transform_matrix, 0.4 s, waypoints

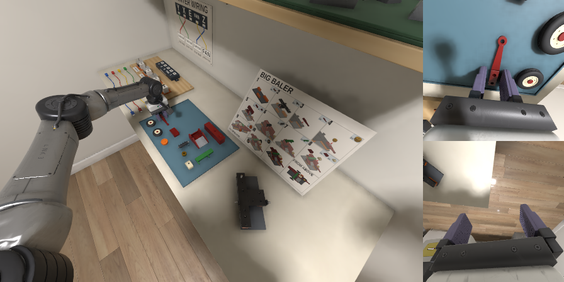R 317 -317 318, 0 0 -100, 0 -100 0, 94. L 566 582 18, 0 0 -100, -95 32 0, 28. Base. Head 34 54. Camera 221 41 604, 49 33 -81, 55 -83 0
right matrix: 1.000 0.000 0.000 0.317 0.000 -1.000 0.001 -0.317 0.000 -0.001 -1.000 0.318; gripper: 0.094
left matrix: -0.320 -0.948 0.003 0.566 -0.948 0.320 -0.002 0.582 0.001 -0.004 -1.000 0.018; gripper: 0.028
base: 0.000 0.000 0.000
head: 0.587 0.941

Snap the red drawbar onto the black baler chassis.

left matrix: -0.320 -0.948 -0.002 0.566 -0.948 0.320 0.005 0.582 -0.004 0.003 -1.000 0.018; gripper: 0.002
